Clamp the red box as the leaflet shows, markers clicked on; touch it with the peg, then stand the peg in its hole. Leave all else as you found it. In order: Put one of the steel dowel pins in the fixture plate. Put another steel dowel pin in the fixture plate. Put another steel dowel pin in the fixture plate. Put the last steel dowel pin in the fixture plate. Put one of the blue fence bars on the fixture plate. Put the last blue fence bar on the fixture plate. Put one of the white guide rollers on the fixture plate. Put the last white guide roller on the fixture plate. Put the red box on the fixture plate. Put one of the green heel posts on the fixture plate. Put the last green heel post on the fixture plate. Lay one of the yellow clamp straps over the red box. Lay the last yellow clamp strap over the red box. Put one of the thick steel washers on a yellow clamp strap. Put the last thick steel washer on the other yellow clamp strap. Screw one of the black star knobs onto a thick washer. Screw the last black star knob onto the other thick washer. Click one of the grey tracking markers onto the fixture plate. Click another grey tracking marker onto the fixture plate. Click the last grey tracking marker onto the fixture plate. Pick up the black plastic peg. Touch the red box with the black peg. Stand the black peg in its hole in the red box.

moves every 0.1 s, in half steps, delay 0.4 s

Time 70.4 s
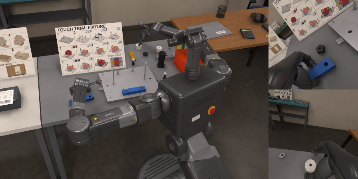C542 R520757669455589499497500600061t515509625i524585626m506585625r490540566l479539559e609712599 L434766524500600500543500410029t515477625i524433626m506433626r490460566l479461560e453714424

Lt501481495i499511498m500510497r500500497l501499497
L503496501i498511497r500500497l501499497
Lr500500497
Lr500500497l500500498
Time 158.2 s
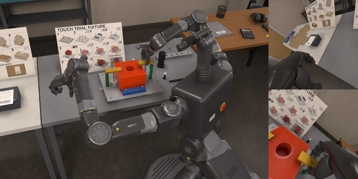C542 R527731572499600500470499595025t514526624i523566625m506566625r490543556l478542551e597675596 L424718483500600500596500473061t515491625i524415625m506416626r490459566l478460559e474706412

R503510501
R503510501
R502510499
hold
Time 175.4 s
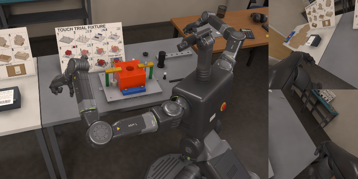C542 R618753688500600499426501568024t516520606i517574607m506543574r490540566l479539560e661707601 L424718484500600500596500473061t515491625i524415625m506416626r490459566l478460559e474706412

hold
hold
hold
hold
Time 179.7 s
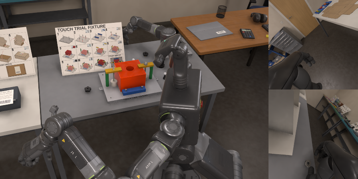C542 R487764669500600500402500522022t517521607i517573608m506543574r490540566l478539560e562711608 L419718391500600500597500523061t515491625i524415625m506416626r490459566l478460559e497706352

R501528497
R501522497500500500500
R501516497
hold
hold
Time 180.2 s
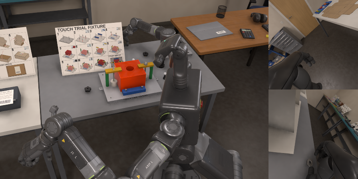C542 R487769669500600500402500522022t517521607i517573608m506543574r490540566l478539560e562712608 L419718391500600500597500523061t515491625i524415625m506416626r490459566l478460559e497706352

hold
Rt500505500i500495500
hold
Ri500495500
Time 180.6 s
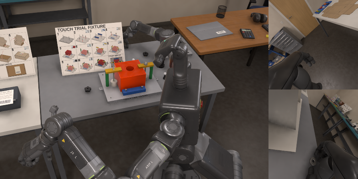C542 R487772669500600500402500522022t517521607i517573608m506543574r490540566l478539560e561713608 L419718391500600500597500523061t515491625i524415625m506416626r490459566l478460559e497706352

Ri501495500
Rt500501499i501495500
Rt500502499i500495500
Rt500503500i500495500
Rt500504500i500495500
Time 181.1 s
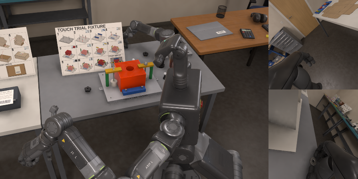C542 R487772669500600500402500522015t517526607i517568608m506543574r490540566l478539560e561713608 L419718391500600500597500523061t515491625i524415625m506416626r490459566l478460559e497706352

R502498499t500500499i500499499
Rt501502499i501497498m500500498r500500498l500500498
R502500499t501503498m500500497r500500497l501500497
Ri501496498m500500497
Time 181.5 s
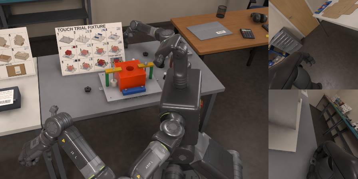C542 R487772669500600500402500522010t517528607i518562608m506543574r490540566l478539560e561713608 L419718391500600500597500523061t515491625i524415625m506416626r490459566l478460559e497706352

Rt500503499m500500497r500500497l501501497
Rm500500497r500500497
R501500497m500500497l500500498
Rm500500497r500500497l500500498
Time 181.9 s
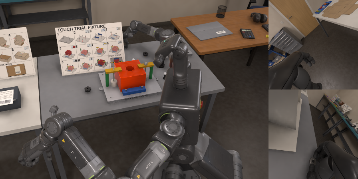C542 R487772669500600500403500522009t518529606i518563608m506544572r490540564l479539558e561713608 L419718391500600500597500523061t515491625i524415625m506416626r490459566l478460559e497706352

hold
R502498499m500500497r500501498l500501498
hold
hold
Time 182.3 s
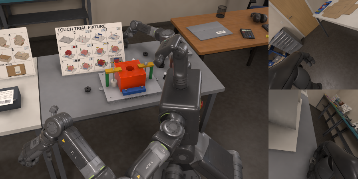C542 R487772669500600500402500522009t518529606i518563608m506544567r490540560l479540554e561713608 L419718390500600500597500523061t515491625i524415625m506416626r490459566l478460559e497706352

R502484499m500501499r500501499
R502466499
R502438499500502500500
R501416497500504500500
R501390497500506500500
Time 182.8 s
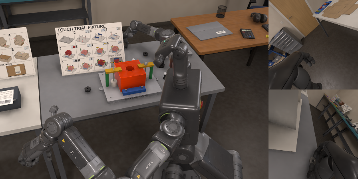C542 R487772669500600500402500522009t518529607i518563608m506544565r490541558l478541553e561713608 L419718390500600500597500523061t515491625i524415625m506416626r490459566l478460559e497706352

R499374498499508498500
R499364498499510498500
R499364498499510498500e475448493
R501364497499510498500e467442484
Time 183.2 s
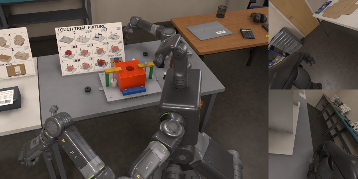C542 R487759669500600500403500524010t518529607i518563608m506545564r490542558l478541553e563709609 L419718391500600500597500523061t515491625i524415625m506416626r490459566l478460559e497706352

R502364495501508497500e456432480
R501368488501510497500
R498368477499510498500
R498388451499512498500
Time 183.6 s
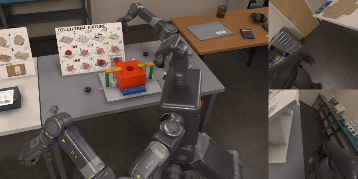C542 R487733669501600499405501530010t518529607i518563608m506545564r490542558l478541553e559699607 L418718391500600500597500523061t515491625i524415625m506416626r490459566l478460559e497706352

R498410426499510498500
R499440409501510497500
R497464399499510498500
R495484389499510498500e551516512
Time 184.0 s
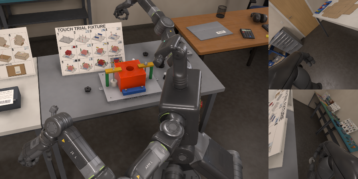C542 R487710667502600499407502536010t518529607i518563608m506545564r490542558l478541553e552689603 L418718391500600500597500523061t515491625i524415625m506416626r490459566l478460559e497706352

R492492379497508499500e541512508
R492496368497508499500e533512505
R493500365497508499500e517508504
R493498365497508499500e506498499
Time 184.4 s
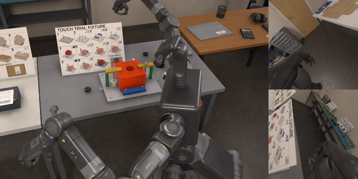C542 R486697648503600499410503544010t518529607i518563608m506545564r490542558l478541553e564689605 L419718390500600500597500523061t515491625i524415625m506416626r490459566l478460559e497706352

R492498364497508499500
R493500365497510497500
R492498364497510497500
R493498365497508497500e470464487
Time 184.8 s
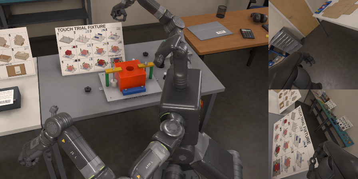C542 R484696623503600499413503549010t518529607i518563608m506545564r490542558l478541553e569690606 L419718390500600500597500523061t515491625i524415625m506416626r490459566l478460559e497706352

R494498367497508499500e466456482
R494500367497508499500e459450477
R494506367497510499500
R494524378499510498500
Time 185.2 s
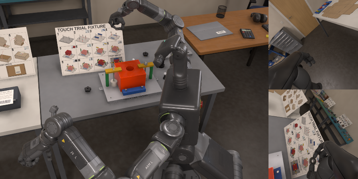C542 R482696596504600498417504555010t518529607i518563608m506545564r490542558l478541553e565686605 L419718390500600500597500523061t515491625i524415625m506416626r490459566l478460559e497706353

R497560403499512498500t499503498i501495499l500500499
R498596435497512497500e468502492
R500618470497512497500e484522507
R503618492497508499500e490534513
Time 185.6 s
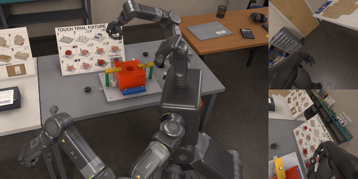C542 R481697569504600497420505560010t518529607i518563608m506545564r490542558l478541553e556676600 L419718390500600500597500523061t515491625i524415625m506416626r490459566l478460559e497706352

R504598500498506501500
R505572502
R503534501
hold
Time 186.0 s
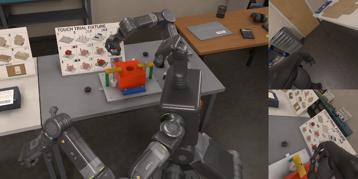C542 R480714558506600496425507566009t517529607i519563609m506545564r490542558l478541552e551677599 L418718390500600500597500523061t515491625i524415625m506416626r490459566l478460559e497706352

hold
hold
hold
hold
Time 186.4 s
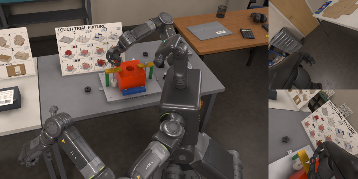C542 R480729558505600495427507568009t517529607i519563609m506545564r490542558l478541552e550683601 L419718390500600500597500523061t515491625i524415625m506416626r490459566l478460559e497706352

R502498504
hold
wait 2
R503500501
R502504499498500501500
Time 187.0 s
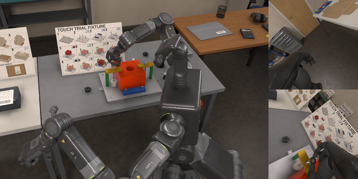C542 R480729558505600495427507568009t517529607i519563609m506545564r490542558l478541552e551683601 L419718390500600500597500523061t515491625i524415625m506416626r490459566l478460559e497706352

R502506499
R502508499498500501500
R502510499
R502512499
R503512501
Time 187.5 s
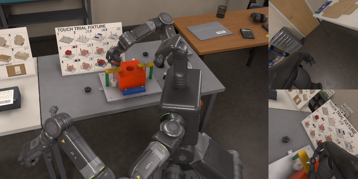C542 R480730558505600494427507568009t517529607i519563609m506545564r490542558l478541552e551684601 L419718390500600500597500523061t515491625i524415625m506416626r490459566l478460559e497706352

R503510501
R503510501
R503510501
R503510501
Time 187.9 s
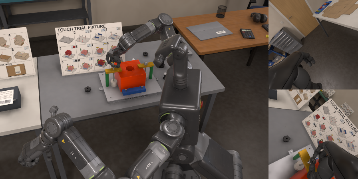C542 R480732558505600494427508568009t517529607i519563609m506545564r490542558l478541552e550684602 L419718390500600500597500523061t515491625i524415625m506416626r490459566l478460559e497706352

R503510501
R503512501
R503510501
hold
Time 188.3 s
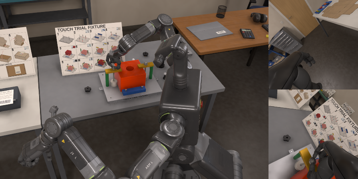C542 R480735558505600494427507568009t517529607i519563609m506545564r490542558l478541552e550686602 L419718390500600500597500523061t515491625i524415625m506416626r490459566l478460559e497706352

hold
hold
R503496501t500501499i500497499
Rt500501500i500499500
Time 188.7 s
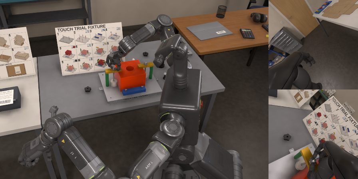C542 R480737558505600494427508568009t517529607i519563609m506545564r490542558l478541552e550686602 L418718390500600500597500523061t515491625i524415625m506416626r490459566l478460559e497706352

Rt500499500i500501500
R503492501t500498500i500502500
R502472499t500497500i500503499
R500450500501496502500t499495500i499505500m500500502r500499502l500500501e508478494
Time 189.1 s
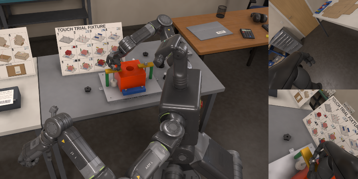C542 R480737558505600494427508568009t517529607i518563609m506545564r490542558l478541552e550686602 L418718390500600500597500523061t515491625i524415625m506416626r490459566l478460559e497706352

R495436498502480504500t499491501i499510499m500499505l501498503
R488434497502462505500t498488503i498513501m500500506r500497504l501498505
R483444496504448505500t497486509i497514508m500500506r500499505l500500504
R484458498505444507500t498491507i498510508m500500505l500500502
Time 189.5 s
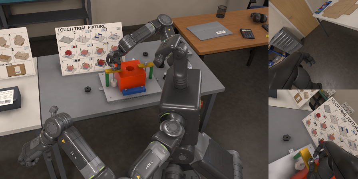C542 R480732558505600494426507567015t517526607i518566608m506545564r490542558l478541552e551685602 L418718390500600500597500523061t515491625i524415625m506416626r490459566l478460559e497706352

R484468498503450507500r500501503l500500502 L501498502
R488476499502460505500t501498501m500500502
R495484498502476504500m500500501r500500502l500500502
hold
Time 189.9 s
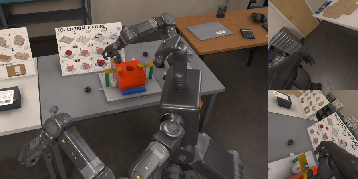C542 R476721557503600498409503541038t514511615i515583615m506544572r490540563l478540557e555684603 L419718390500600500597500523061t515491625i524415625m506416626r490459566l478460559e497706352

hold
hold
hold
hold
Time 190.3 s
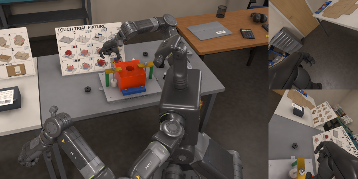C542 R474718557500600500403500523040t515509616i515584616m506544574r491540566l478539559e556686604 L418718390500600500597500523061t515491625i524415625m506416626r490459566l478460559e497706353

hold
R503500501
hold
hold
R504498498
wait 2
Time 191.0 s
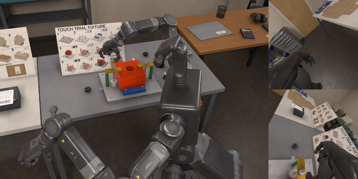C542 R474718557500600500403500523040t515509616i515584616m506544574r491540566l478539559e556686604 L418718390500600500597500523061t515491625i524415625m506416626r490459566l478460559e497706353

B500500497
B499501489
B498502478
R503498501 B497502466
B496503455
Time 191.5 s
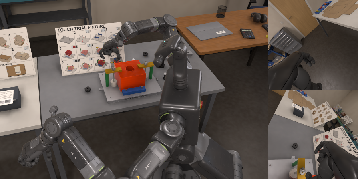C542 R475718557500600500403500524040t515509616i515584616m506544574r490540566l478539559e556686604 L418718390500600500597500523061t515491625i524415625m506416626r490459566l478460559e497706353

B495504445
B495504437
B495505429
B494505425
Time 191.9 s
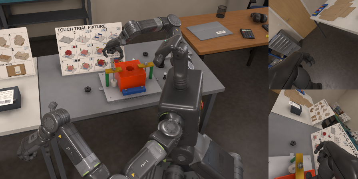C542 R482718563500600500405500531040t515509616i515584616m506544574r490540566l478539559e570686603 L414718401500600500599500516061t515491625i524415625m506416626r490459566l478460559e487706359

B494505421
B494505420
B494506419
B493506422
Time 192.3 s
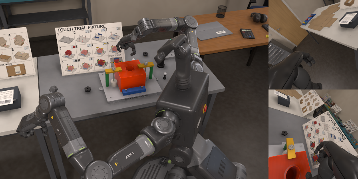C542 R503718576500600500412500548040t515509616i515584616m506544574r491540566l478539559e598686598 L405718430500600500600500497061t515491625i524415625m506416626r490459566l478460559e468706376

B494505426
B494505433
B495504440
B496503449
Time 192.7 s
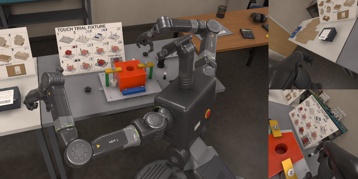C542 R532718586500600500426500567040t515509616i515584616m506544574r490540566l478539559e629686586 L402718467500600500596500474061t515491625i524415625m506416626r490459566l478460559e451706399

B497503458
B498502471
B498501482
hold
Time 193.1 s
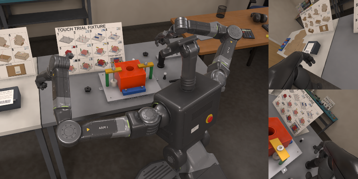C542 R556718589500600500440500580040t515509616i515584616m506544574r490540566l478539559e651686571 L407718497500600500590500456061t515491625i524415625m506416626r490459566l478460559e442706420

hold
hold
hold
L516514517500514500500
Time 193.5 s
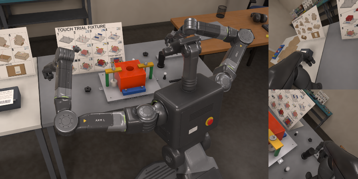C542 R566718589500600500447500585040t515509616i515584616m506544574r490540566l478539559e658686565 L410718509500600499586500449061t515491625i524415625m506416626r490459566l478460559e440706427

L533532536500528500500
L549552557500544500500
L558562568500554500500
L564570575500560500500
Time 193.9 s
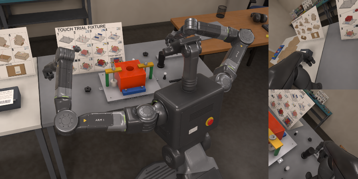C542 R566718589500600500447500585040t515509616i515584616m506544574r490540566l478539559e657686566 L410718509500600500586500449061t515491625i524415625m506416626r490459566l478460559e440707427

L567572578502560499500
L567572578502560499500
L565572578502560499500e497522543
L564572577502560499500
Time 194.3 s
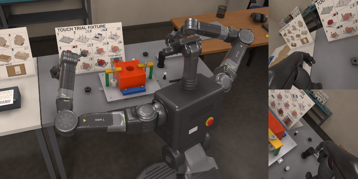C542 R566718589500600500447500585040t515509616i515584616m506544574r490540566l478539559e657686566 L420729520500600499566499425061t515491625i524415625m506416626r490459566l478460559e439711430

L561570574502558499500
L547566556502544499500
L528558534503528501500
L515536513
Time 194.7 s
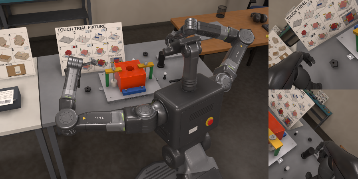C542 R566718589500600500447500584040t515509616i515584616m506544574r491540566l478539559e657686566 L431742534500600499535499406061t515491625i524415625m506416626r490459566l478460559e439714436

L507512501500504500500
hold
hold
L500498500
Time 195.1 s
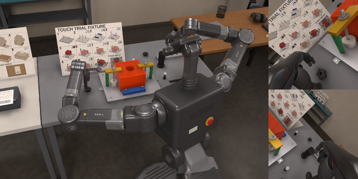C542 R566718589500600500447500584040t515509616i515584616m506544574r491540566l478539559e657686566 L441757546500600500503500400061t515491625i524415625m506416626r490459566l478460559e439721445

L500504500t500497499i500505500m500505499
L497516499500498500500
L497526499t500496500i500505500m500505500
L497532497501498502500t500495500i500505500m500504500
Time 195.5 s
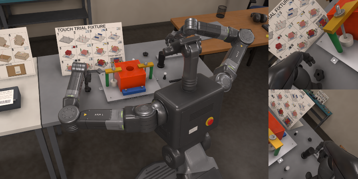C542 R566718589500600500447500585040t515509616i515584616m506544574r491540566l478539559e657686566 L441758546500600500502500400061t515491625i524415625m506416626r490459566l478460559e439721445

L499528498i500505500m500504500
L501520497t500496500i500505500m501505500
L502510499t500496500i500504500m501504500
Lt500496500i500504500m500504500
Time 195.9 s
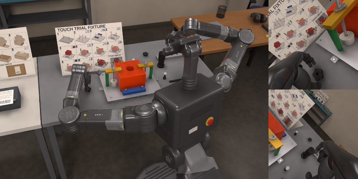C542 R566718589500600500447500585040t515509616i515584616m506544574r490540566l478539559e657686566 L440763546500600500503500400050t515487624i524421625m506422625r490459566l478460559e440723445

Lt500496500i500504500m500505500
L501498497t500496500i500504500
Lt500499500i500504500m500505500
Lt500496500i500501500m500501500r500500499
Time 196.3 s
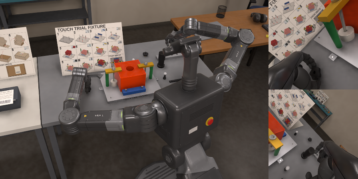C542 R566718589500600500447500585040t515509616i515584616m506544574r491540566l478539559e657686566 L440766546499600500503500400041t515482624i524427625m507427625r490459566l478460559e440724444

Lt500489498i499503499m500503498r500500497l501500499
Lt501482496i499506498m500506497l501500497
Li499507498m499507497r500500497
Lt501483496i499509498m499509497r500500497l501500498
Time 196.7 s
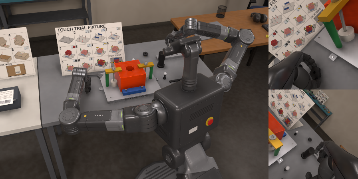C542 R566718589500600500447500585040t515509616i515584616m506544574r491540566l478539559e657686566 L440766546499600500503500400036t515481625i524430625m506431626r490459566l478460559e440724444

Lm500509498r500500497l501500498
Lm500509498r500500497l500500498
Lr500500497l500500498
L502494499
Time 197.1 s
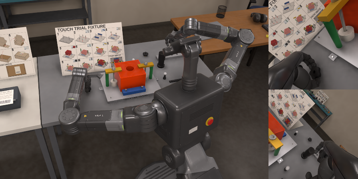C542 R566718589500600500447500585040t515509616i515584616m506544574r491540566l478539559e657686566 L440766546499600500503500400034t515478624i524429625m506430625r490459563l479460557e440724444

L502472499500498500500r500499497l500499498
L502446499
L502416499500494500500e496466506
L504398500500490500500r500499499l500499499e497458512
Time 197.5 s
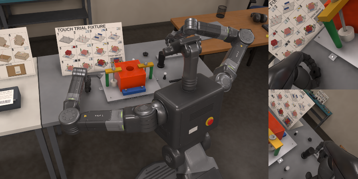C542 R566718589500600500447500585040t515509616i515584616m506544574r490540566l478539559e657686566 L440766546499600500503500400033t515478624i524430625m506430625r490460559l479460554e440724444

L519388505500488500500e498456521
L542394512500486500500
L570410520500484500500r499499499l500499499
L592426525500484500500
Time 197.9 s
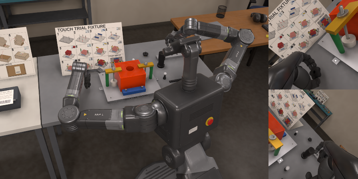C542 R566718589500600500447500585040t515509616i515584616m506544574r490540566l478539559e657686566 L440751546499600500507500400033t515478624i524430625m506430625r490459557l478459552e439718446

L602440527500486500500
L604442528500486500500
L602444527500486500500e521458572
L597450527500488500500e525458572
